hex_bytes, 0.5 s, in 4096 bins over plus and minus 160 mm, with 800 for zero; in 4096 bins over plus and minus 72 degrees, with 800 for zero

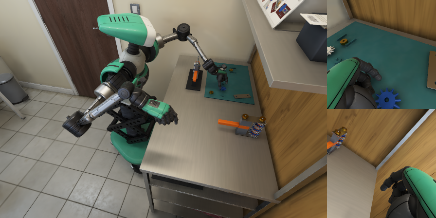R 13 561 473, 30 95 -8, 91 -31 -28, 39, tips 15 10 125, 16 84 126, 7 44 74, -10 40 66, -21 39 59. L 433 766 996, 29 90 -32, -72 -1 -70, 45, tips 15 -5 124, 15 -88 126, 6 -43 74, -10 -40 66, -22 -39 59. Base. Camera 815, -1 71 70, 100 1 0

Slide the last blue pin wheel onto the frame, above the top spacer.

80080080080080080096A80080080080080080080080080080080080080080080079F7F28F47E07F684386E800800800800800800800800800800800800800800800800800800
